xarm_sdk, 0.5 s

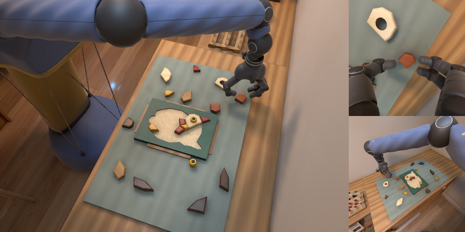R 903 147 48, -1 -1 -100, 84 53 -1, 48, tips 0 -36 159, 15 34 160, -15 35 160. Base. Camera 980 -578 893, -26 49 -83, 88 47 0
arm.set_servo_cartesian([903.2, 147.3, 48.1, -179.6, 0.1, 122.3])
arm.set_gripper_position(267)
arm.move_thumb(0.0, -36.0, 159.1)
arm.move_index(15.2, 34.1, 160.2)
arm.move_middle(-15.2, 34.6, 160.2)
base.move(0.0, 0.0, 0.0)

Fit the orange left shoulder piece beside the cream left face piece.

arm.set_servo_cartesian([902.4, 145.0, 38.8, -179.7, 0.1, 122.9])
arm.set_gripper_position(248)
arm.move_thumb(0.0, -34.0, 159.1)
arm.move_index(15.2, 33.0, 160.2)
arm.move_middle(-15.2, 32.6, 160.2)
